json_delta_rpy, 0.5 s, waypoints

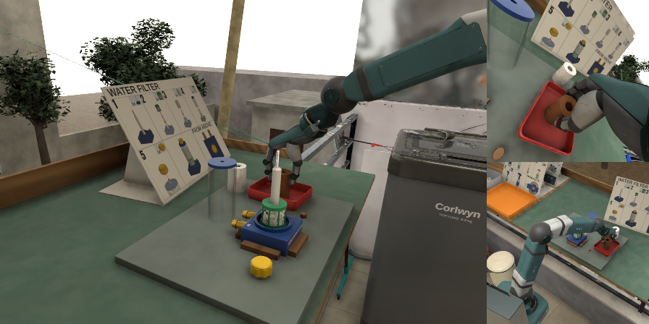R 603 -227 69, 0 0 -100, 91 -41 0, 38, tips 15 20 124, 24 73 125, 6 73 125. Base. Camera 477 495 351, 28 -90 -32, -95 -31 4

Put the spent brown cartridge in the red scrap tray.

{"arm": {"position": {"x": 0.2, "y": -0.1, "z": 6.0}, "rotation": {"roll": 0.2, "pitch": 0.0, "yaw": 0.8}, "grip": 0.45, "thumb": {"thumb_x": -0.4, "thumb_y": -3.5, "thumb_z": 0.0}, "index": {"index_x": 0.0, "index_y": 3.2, "index_z": 0.1}, "middle": {"middle_x": 0.0, "middle_y": 3.3, "middle_z": 0.0}}}
